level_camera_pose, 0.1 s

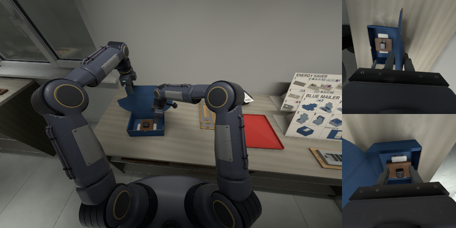R -92 590 456, -22 98 0, 3 0 -100, 55. L -230 429 542, 0 100 6, -3 -6 100, 25. Base. Head 0 50. Camera 1514, 0 77 64, 100 0 0
R477647364478598500503500400055 L442607386500600506497494600025 B500500500 E500500

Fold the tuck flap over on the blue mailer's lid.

R486649364466594499503500400055 L443614386500600499498501600000
